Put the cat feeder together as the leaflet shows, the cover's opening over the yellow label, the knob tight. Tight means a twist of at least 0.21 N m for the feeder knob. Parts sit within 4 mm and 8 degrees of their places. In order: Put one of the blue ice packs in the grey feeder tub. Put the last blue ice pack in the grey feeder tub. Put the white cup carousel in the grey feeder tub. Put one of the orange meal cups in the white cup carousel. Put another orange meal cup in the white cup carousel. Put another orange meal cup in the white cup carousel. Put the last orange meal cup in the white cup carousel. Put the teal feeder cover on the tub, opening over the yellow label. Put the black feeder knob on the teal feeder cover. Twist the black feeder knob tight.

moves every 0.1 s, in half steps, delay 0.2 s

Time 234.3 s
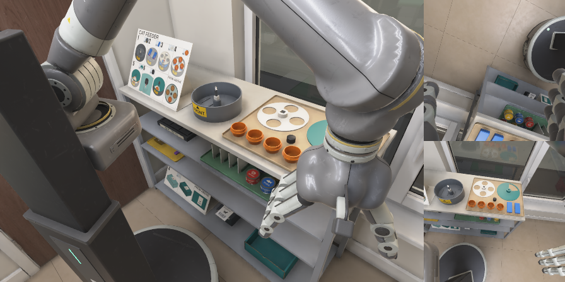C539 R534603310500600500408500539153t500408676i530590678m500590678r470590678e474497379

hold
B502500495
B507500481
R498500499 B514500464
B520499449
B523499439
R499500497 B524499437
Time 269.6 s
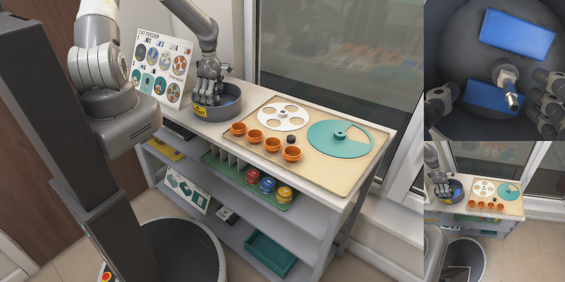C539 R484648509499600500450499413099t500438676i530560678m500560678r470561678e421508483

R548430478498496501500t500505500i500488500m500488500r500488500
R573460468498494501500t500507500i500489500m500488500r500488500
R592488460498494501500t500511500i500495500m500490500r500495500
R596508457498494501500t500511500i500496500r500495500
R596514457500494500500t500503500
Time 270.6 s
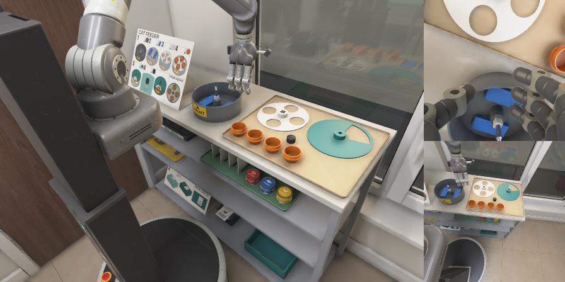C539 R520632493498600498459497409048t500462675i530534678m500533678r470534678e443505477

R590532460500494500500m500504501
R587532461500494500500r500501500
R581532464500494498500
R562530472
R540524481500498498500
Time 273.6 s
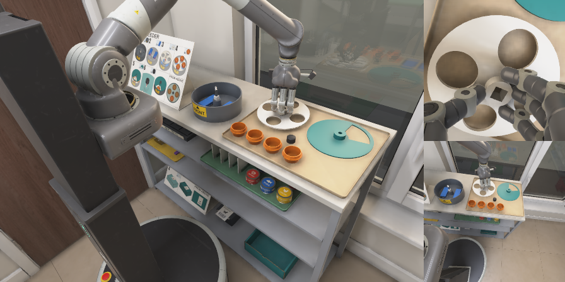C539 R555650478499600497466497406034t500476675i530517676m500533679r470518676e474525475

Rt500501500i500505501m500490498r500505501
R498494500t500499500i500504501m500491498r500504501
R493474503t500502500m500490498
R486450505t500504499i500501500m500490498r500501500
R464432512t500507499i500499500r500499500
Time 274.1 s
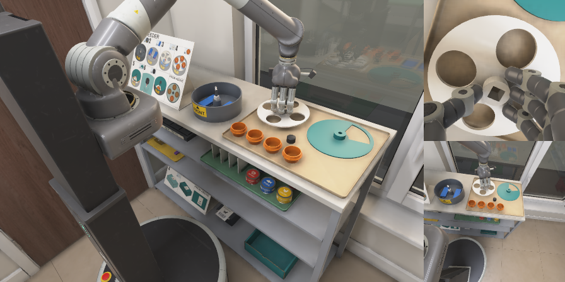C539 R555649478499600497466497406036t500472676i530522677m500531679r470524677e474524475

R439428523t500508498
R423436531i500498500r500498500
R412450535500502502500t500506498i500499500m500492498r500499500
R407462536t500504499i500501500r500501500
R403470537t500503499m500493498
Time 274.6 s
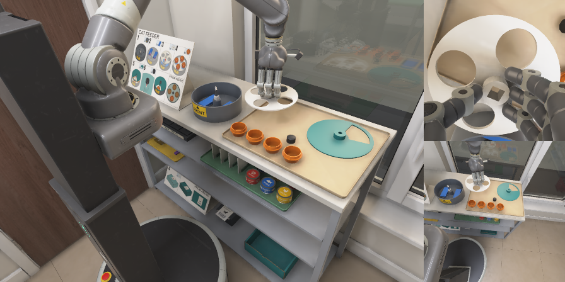C539 R540632483500600498465498406035t500472676i530522677m500530679r470523677e460510474

R401478538t500502499i500502500r500502500
R400482540498502501500m500494498
R401488538m500493498
R401492538t500506499i500499500m500492498r500499500
R403496537500502502500t500510497i500497499m500490497r500497499
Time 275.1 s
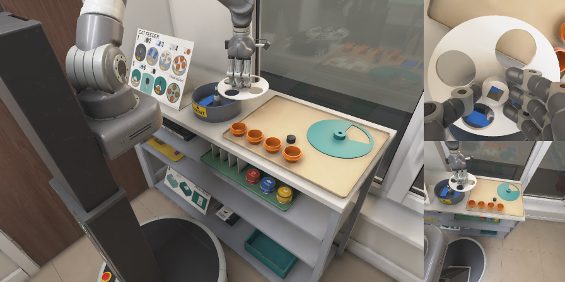C539 R513625494499600497464497407036t500470676i530524677m500530679r470525677e438499473

R410500534t500511497i500496499r500496499
R430506529t500510497
R452510520t500507498i500499500m500491498r500499500
R477508509t500505499i500501501r500501501
Rt500504499i500502501m500491498r500502501
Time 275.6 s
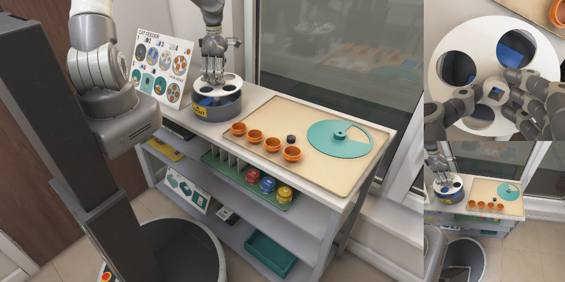C539 R490625503499600497463497407035t500473676i530520677m500530679r470522677e421495471

R500498500t500503499m500492498
Rt500502499i500502500r500502500
R500502500t500501499i500502500m500493498r500503500
R501522502t500502500m500494499
R501542502t500504499m500492498r500501500
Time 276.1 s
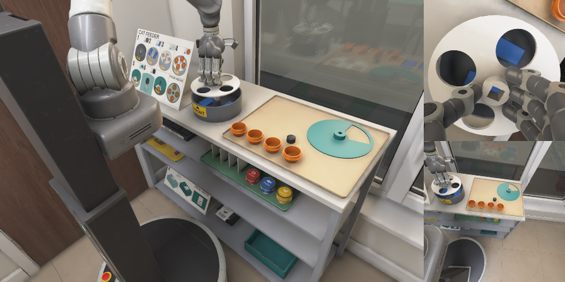C539 R488626503499600497463497407036t500471676i530522677m500530679r470524677e419495472

R501550502t500508498i500498500m500491498r500498500
R500550500t500512496i500496499m500490497r500496499
R500542498t500511497i500497499
R500534498t500509498m500491498
R500528500t500506499i500501500r500500501
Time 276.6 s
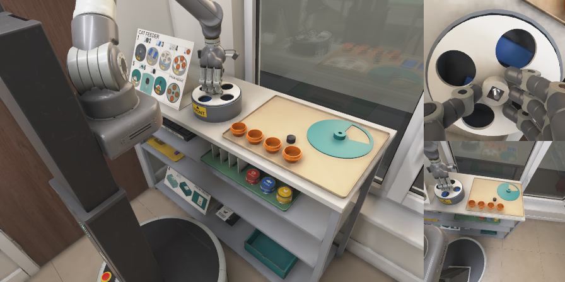C539 R488637504498600497463496407035t500472676i530521677m500530679r470523677e422501477

R500524500t500504499m500493498r500501500
R500514498t500501499i500501500m500497499
Rt500499500m500501500
Rt500498500i500502500m500502500r500502500
Rt500497500i500503500m500503500r500504500
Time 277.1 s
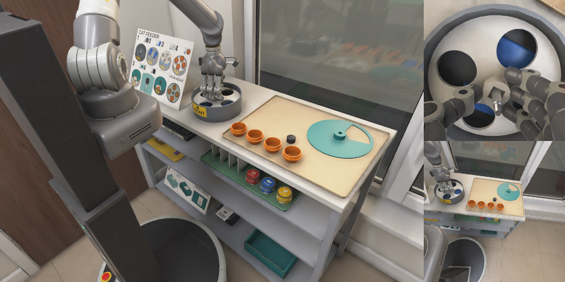C539 R488644504499600497463497407036t500472676i530521677m500531679r470523677e424504480

Rt500496500i500505500m500504500r500505500
Rt500493500i500510501m500505500r500509501
Ri500510501m500501499r500508501
hold
hold
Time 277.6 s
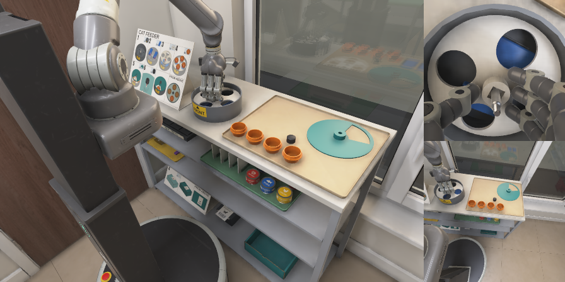C539 R488644504499600497463497407047t500466676i530528677m500536679r470530677e424504480

Rr500502500
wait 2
R500484500
R500468500
R500464500i500501500
R500470500
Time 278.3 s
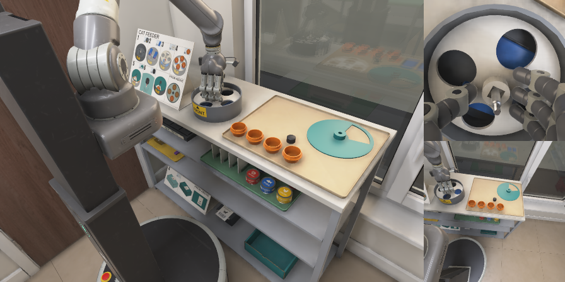C539 R488642504499600497463497407048t500464676i530534678m500535678r470534678e424504480

R500484500
R500496500
hold
hold
Rt500499500i500501501r500501501
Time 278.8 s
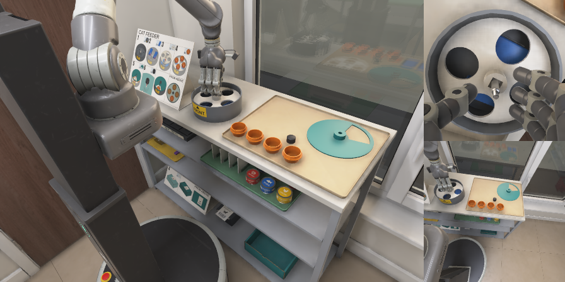C539 R488636504499600497463497407048t500463676i530534678m500535678r470535678e422500477

Rt500492503i500514503m500508503r500514503
Rt500473506i500542503m500526505r500541503
Rt500456503i500564494m500541503r500563493
Rt500453497i500571479m500541498r500571479
Rt500466495i500550477m500532495r500551477
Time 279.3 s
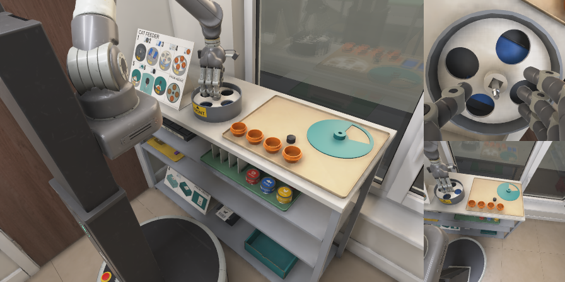C539 R488636504499600497463497407078t500449680i530560682m500551682r470560682e422500477

Rr500524486
Rt500491497i500511491r500511491
Ri500505496
R500496498500498500500t500502499m500496500
R501474494500492500500t500511500m500489500
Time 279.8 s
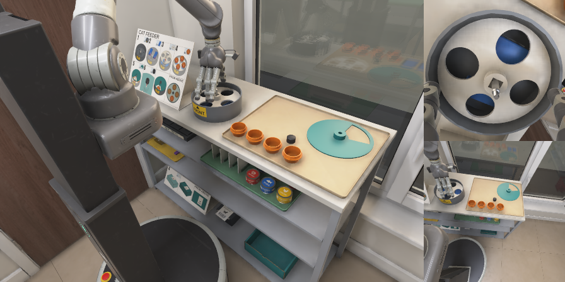C539 R488636504499600497463497407153t500409677i530622659m500589678r470620660e422500477

R505452487502484500500t500511500m500489500
R511450470504464501500t500510499m500490499
R519460455506446501500t500508499m500490499
R522478450506438499500t500507499m500489499
R521492447506436499500t500506500m500488500
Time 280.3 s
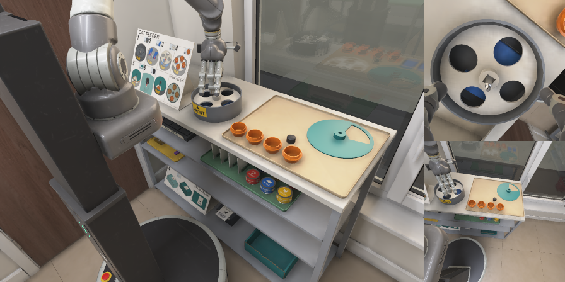C539 R490627499499600499484499401132t500421676i530625657m500576678r470624657e423494470

R519502447506434499500t500507500m500487500
R521508447506436499500t500507500m500487500
R523512446507436497500t500508500m500488500
R523516448507436496500t500509500m500488500
R521518447507436496500t500509500m500495501
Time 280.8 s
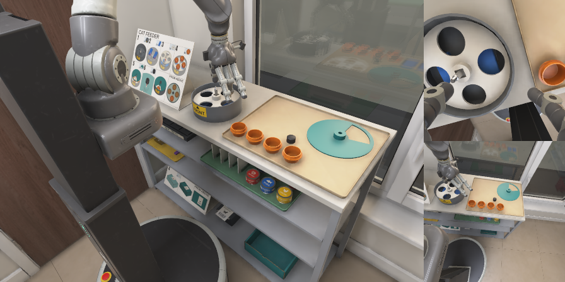C539 R495626486499600504539505408106t500429676i530625657m500559678r470624657e435484456

R521520447507436496500t500509500m500495500
R521524447507436496500t500510500m500495500
R521526447506436493500t500510500
R521528447506436491500t500510500m500497500
R519530447508436492500t500509500
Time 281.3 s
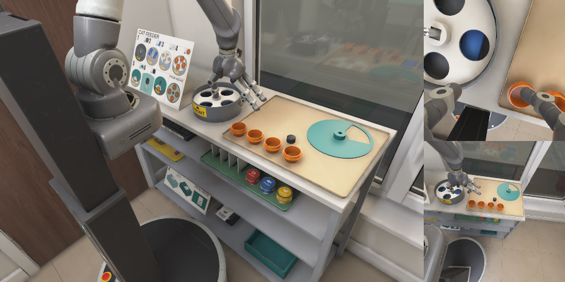C539 R502632470498599511589507455081t500442676i530625657m500547678r470624657e449482445

R521532447508438492500t500506499i500499501m500488498r500498502
R520532451506442491500t500502500i500500499m500499500r500501500
R513530462504454493500t500507499i500499501m500491499r500499501
R510524474503468495500t500501500i500501499m500506501r500501499
R505514487503484497500
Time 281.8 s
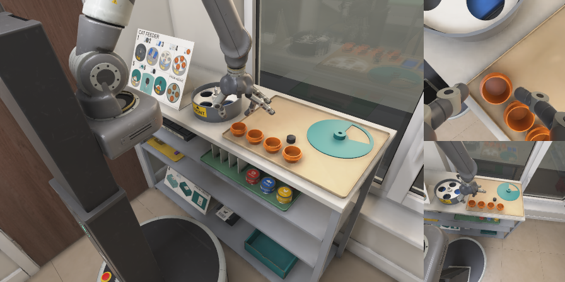C539 R507641457498599516599500512065t500452676i530623658m500540677r470624657e465484433

Rr500501499
hold
hold
R500518500
R500536500t500503500i500501498m500497500
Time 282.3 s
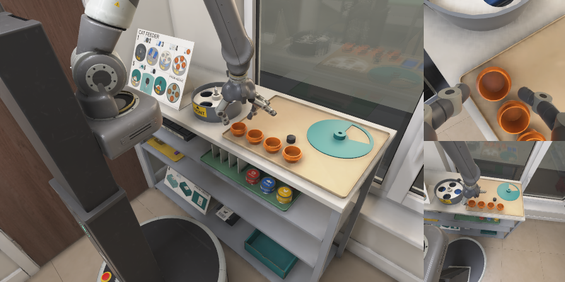C539 R508644454498598517597498522068t500453676i530623658m500544678r470625657e470486429

R500538500t500507499i500500499m500490498r500498502
R500528500t500503500i500502498m500497500r500501500
R498514500t500509499i500502498m500487498r500498502
Rt500499501i500505496m500503501r500500499
Ri500505496
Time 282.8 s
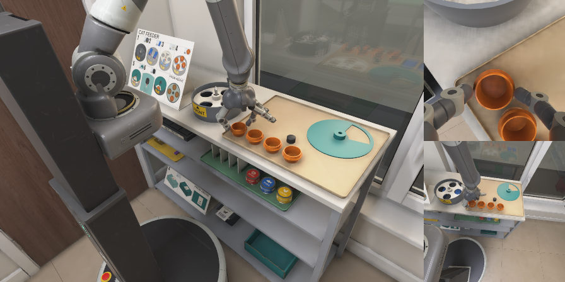C539 R508651454498598517597498522058t500457675i530620661m500539677r470625657e477490429

Rt500504500i500504496m500494500r500503497
Rt500517496i500499500m500473493r500501499
Rt500529492i500494505m500458485r500498502
Rt500507499i500501500m500492499r500504496
Rt500517496i500496503m500477493r500502498
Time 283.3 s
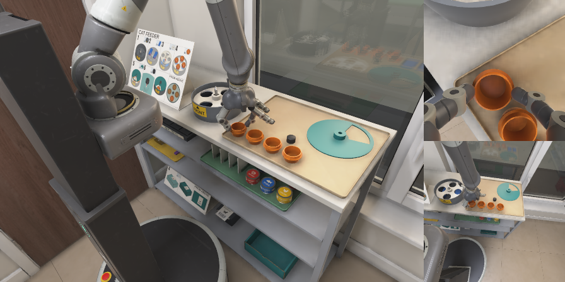C539 R508651454498598517597498522050t500461676i530622659m500534677r470619662e477491428

Rt500524493i500492506m500465487r500498501
Rt500522494i500492506m500468489r500495504
R500492500t500521495i500492506m500470490r500495504
R500482500t500518496i500492505m500473492r500497502
R500476500t500516497i500492505m500475493r500497502
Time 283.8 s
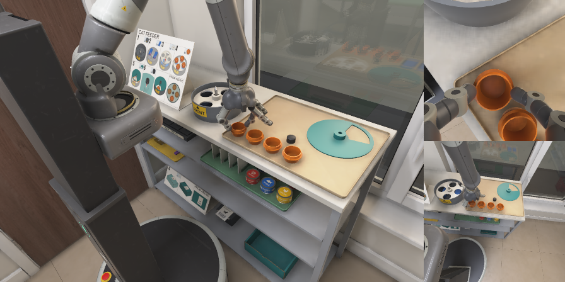C539 R508651454498598517597498522048t500463675i530614665m500533678r470612668e477491428

R500474500t500514497i500492505m500478494
R500482500t500513497i500492505m500480494r500497502
Rt500512497i500492505m500482495
Rt500511498i500494503m500483496
Rt500510498
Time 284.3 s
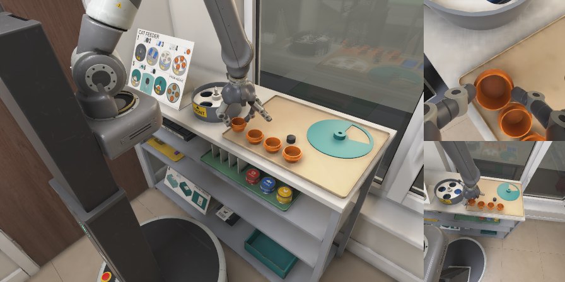C539 R508646454499598517597497522048t500463676i530602673m500534678r470608670e472487429

R500496502
R496478507500498500500i500498501
R492458517500494500500
R482442535498486500500
R473436553498478500500
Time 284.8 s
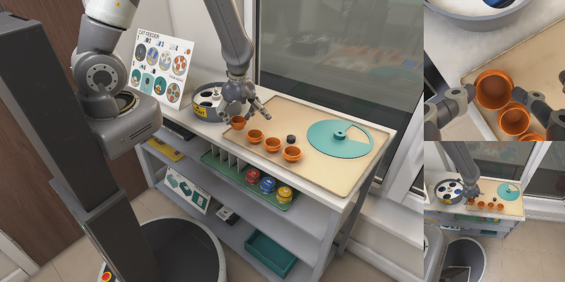C539 R508643455498598518597498523049t500462676i530597676m500534678r470607671e470486429

R467438568498472500500
R462444573498468501500t500510498i500499500m500484496
R459452577498466501500
R460458581500466502500
R460464583500466502500m500483496
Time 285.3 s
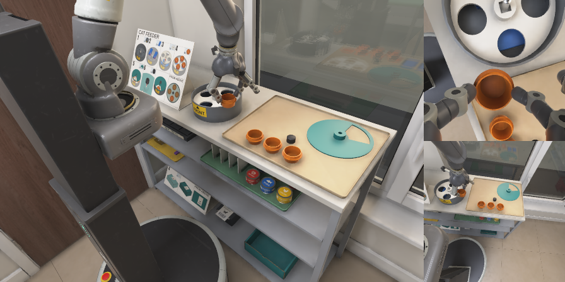C539 R499626472495599515589498546049t500462676i530595676m500535678r470607671e454478431

R457470584500464500500
R457478588500464500500
R457486588501464502500
R457502586501462502500
R458518583501464502500
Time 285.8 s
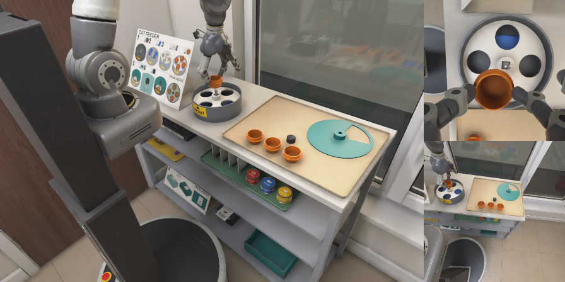C539 R487618495490599512568498573049t500462676i530595676m500535678r470607671e447478436

R465542570501472502500
R473560553504480501500
R485558527504488501500
R496542509
R500522500
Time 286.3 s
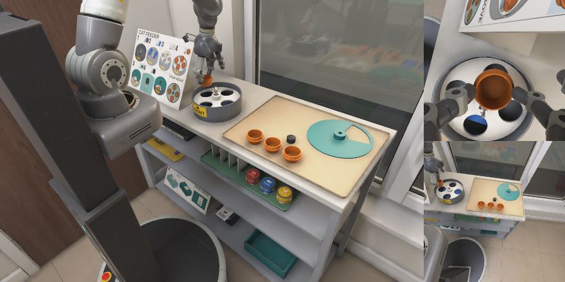C539 R477628514485599509545499589049t500462676i530595676m500535678r470607671e452486450

R500506500
hold
hold
R500522498503498497500e500506510
R502542499505498495500
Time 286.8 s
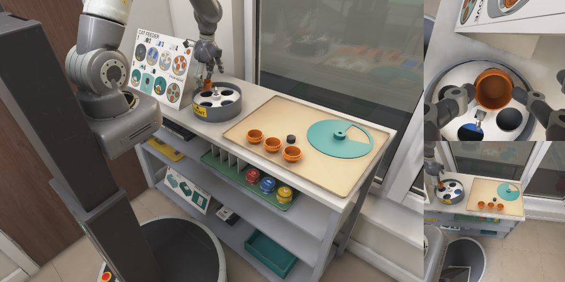C539 R477632515485598510545498589049t500462676i530595676m500535678r470607671e455489453

R502544499
R502536499
R499528498
R498520500t500507499m500488497
R500512500t500502499m500496499
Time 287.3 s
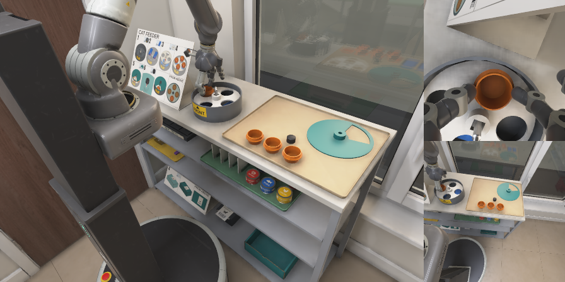C539 R477641514487598512544495590049t500462676i530595676m500535678r470607671e457492457

Rt500499500m500501500
Rt500498500m500502500
Rt500497500m500503500
Rt500496500m500504500
Rt500495500i500515492m500504500r500509494
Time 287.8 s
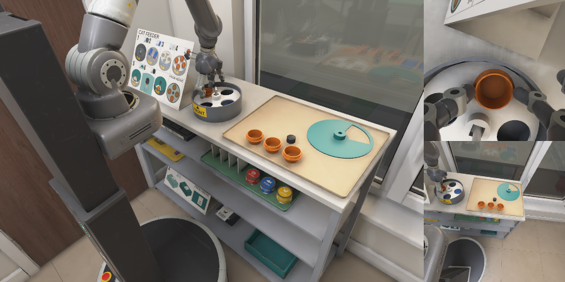C539 R477644514487598512544495590054t500460676i530595676m500537678r470607671e458494458

Ri500517491r500510493
Rt500496500i500517490r500509493
Ri500516489r500508494
Ri500513490
Ri500510492r500506495
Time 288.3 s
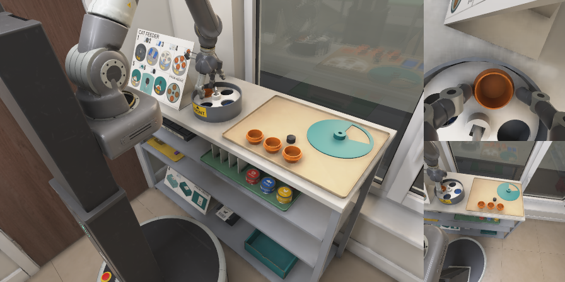C539 R477644514487598512544495590063t500456676i530612667m500541678r470615665e458494458

Rr500505496
R500496500t500496500m500504500r500505496
R501474496t500495501i500501499r500505496
R507450489500502500500r500505496
R523438464499508498500t500500501
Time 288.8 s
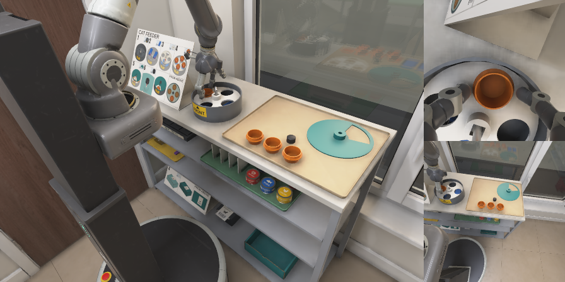C539 R477643514487598512544495590066t500453676i530624657m500543678r470621661e458494458

R537442437494514499500t500502500
R548460419494518499500r500502498
R554480412495520497500
R557496407493520496500
R557506407492520498500
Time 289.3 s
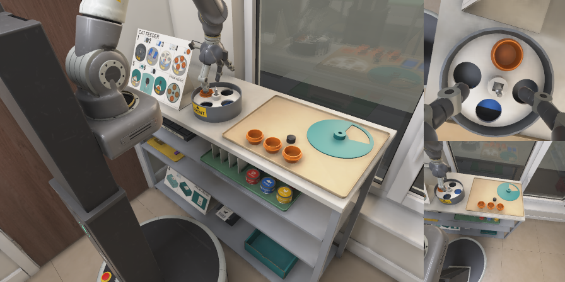C539 R486629499491599511554496584070t500452676i530625657m500545678r470623659e453484446

R556512409493522496500
R557516409493522496500
R555520408493520496500
R555522408495520495500
R556526409495520495500
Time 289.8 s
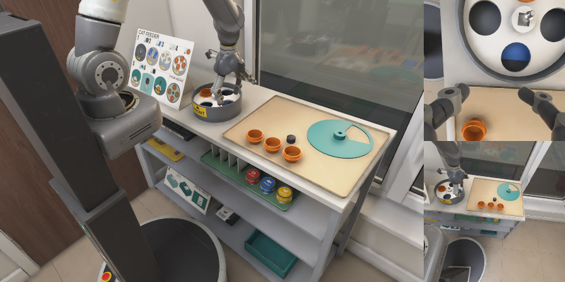C539 R501631476495600507568498573069t500452676i530625657m500545678r470623659e457482438

R554528410495520495500
R551530413495520495500
R548532419495518495500
R537530437497514495500
R524524458497510495500
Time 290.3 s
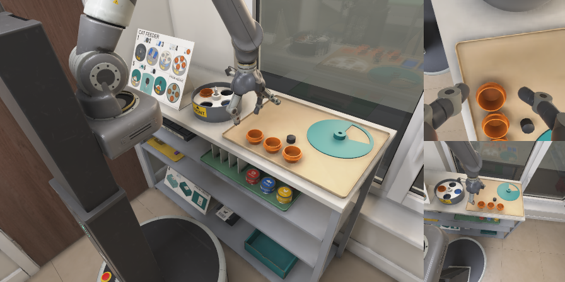C539 R517639449500600503582498557069t500452676i530625657m500545678r470623659e466485434

R511512480
hold
R500500500500500500500
hold
hold
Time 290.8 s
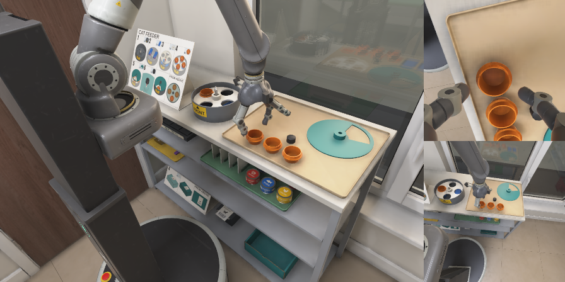C539 R522644441502600501585497552069t500452676i530625657m500545678r470623659e472488432

R500518502
R501536504t500504500m500497500r500502498
R501538504t500507499i500498502m500489499r500501499
R500528502t500503500i500500499m500497500r500502498
R499514498t500510498i500498502m500487497r500501499
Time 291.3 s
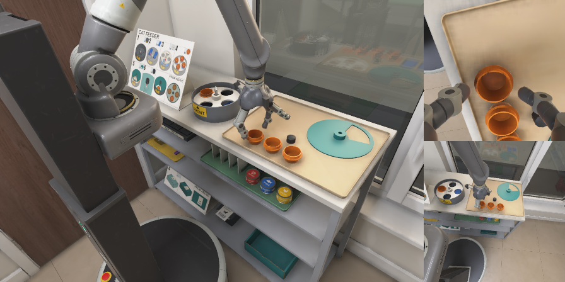C539 R522649442502600501585498552067t500454676i530625657m500544678r470623659e475491433

Rt500499500i500501499m500503500r500504497
R500500500t500499500i500504496
Rt500504500i500502498m500495500r500502498
Rt500518497i500499501m500474494r500496503
Rt500529492i500495504m500458485r500493506
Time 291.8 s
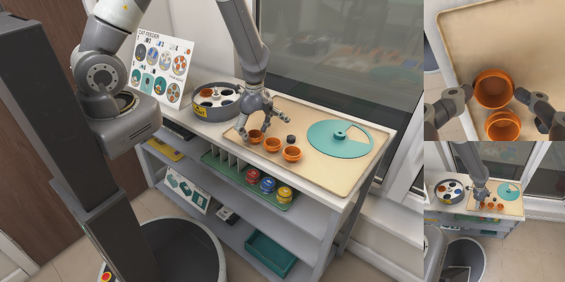C539 R522652442502600501585497552058t500458676i530623659m500539678r470624657e478493434

Rt500505499i500503498m500494499r500500501
Rt500515496i500500499m500479494r500497502
Rt500521494i500495504m500469489r500492506
R500498500t500519495i500492506m500471491r500492506
R500492500i500492506m500472491r500492506
